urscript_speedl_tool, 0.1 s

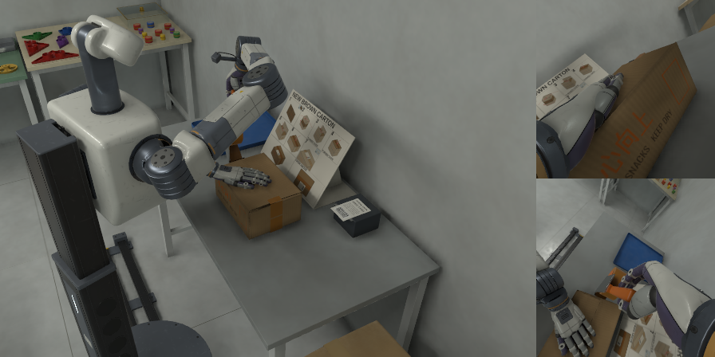R -111 800 1528, 2 97 -25, -38 23 89, 20, tips 14 32 123, 25 65 126, 5 67 127, -10 43 56, -22 42 51. L -79 1087 1370, 44 89 -9, -89 45 9, 28, tips 50 -106 74, 27 -143 97, 4 -153 102, -18 -145 97, -40 -123 85. Base. Camera 1154, 0 59 80, 100 0 0

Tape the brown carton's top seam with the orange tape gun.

speedl(in_tool([-0.015, -0.083, -0.001, -0.43, -0.03, -0.03]), a=5) # right
rq_move(244) # right
set_thumb([0.000, 0.000, 0.000]) # right
set_index([0.000, 0.000, 0.000]) # right
set_middle([0.000, 0.000, 0.000]) # right
set_ring([0.000, 0.000, 0.000]) # right
set_little([0.000, 0.000, 0.000]) # right
speedl(in_tool([0.000, 0.000, 0.000, 0.00, 0.00, 0.00]), a=5) # left
rq_move(192) # left
set_thumb([0.000, 0.000, 0.000]) # left
set_index([0.000, 0.000, 0.000]) # left
set_middle([0.000, 0.000, 0.000]) # left
set_ring([0.000, 0.000, 0.000]) # left
set_little([0.000, 0.000, 0.000]) # left
set_base([0.000, 0.000, 0.00])
